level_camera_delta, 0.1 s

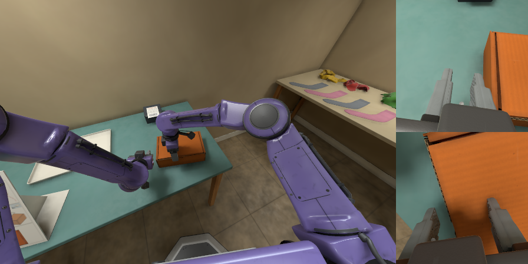R -114 545 379, 0 100 1, -15 -1 99, 65. L -254 530 361, -20 55 81, 98 11 17, 26. Base. Camera 637, 0 72 69, 100 0 0

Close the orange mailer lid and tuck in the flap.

R500509500499500500499 L478490580504521537500 B500500500
